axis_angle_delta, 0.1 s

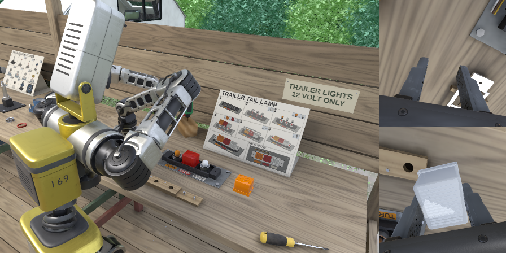R 271 98 913, 1 0 -100, -61 80 -1, 49. L 534 183 917, 0 0 -100, -91 -42 0, 40. Base. Camera -264 -707 1514, 66 60 -44, 68 -73 3

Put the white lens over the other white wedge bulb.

right position: 2.9 -2.8 1.2; rotation: -0.02 -0.06 1.00 9.6; gripper: 3.9
left position: 0.0 0.0 0.0
base: 0.0 0.0 0.0
